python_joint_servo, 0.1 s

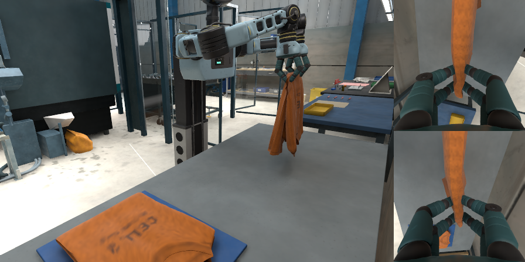R joints 88 33 -72 100 83 -104 56, 490 -104 396, 14 0 -99, 98 16 14, 2, tips 17 -11 129, 19 7 128, -19 9 129, -19 -8 129. L joints 93 37 -78 108 -91 100 -100, 456 108 395, 13 0 -99, -98 -16 -13, 2, tips 19 10 128, 19 -8 127, -19 -10 128, -19 9 128. Torso joints 839. Base. Camera 794 -1022 486, -61 73 -31, 77 64 -2
right.servo_j([1.532, 0.569, -1.257, 1.743, 1.453, -1.808, 0.977])
right.gripper.move(0.002)
right.move_thumb(0.017, -0.011, 0.129)
right.move_index(0.019, 0.007, 0.128)
right.move_middle(-0.019, 0.009, 0.129)
right.move_ring(-0.019, -0.008, 0.129)
left.servo_j([1.622, 0.654, -1.356, 1.890, -1.583, 1.745, -1.752])
left.gripper.move(0.002)
left.move_thumb(0.019, 0.010, 0.128)
left.move_index(0.019, -0.008, 0.127)
left.move_middle(-0.019, -0.010, 0.128)
left.move_ring(-0.019, 0.009, 0.128)
torso.move(0.839)
base.move(0.000, 0.000, 0.000)

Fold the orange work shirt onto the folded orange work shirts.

right.servo_j([1.523, 0.594, -1.247, 1.799, 1.440, -1.804, 1.116])
right.gripper.move(0.000)
right.move_thumb(0.018, 0.014, 0.114)
right.move_index(0.019, -0.027, 0.102)
right.move_middle(-0.019, -0.027, 0.102)
right.move_ring(-0.019, 0.027, 0.102)
left.servo_j([1.625, 0.641, -1.365, 1.847, -1.620, 1.727, -1.902])
left.gripper.move(0.000)
left.move_thumb(0.019, -0.013, 0.114)
left.move_index(0.019, 0.024, 0.103)
left.move_middle(-0.019, 0.025, 0.102)
left.move_ring(-0.019, -0.025, 0.103)
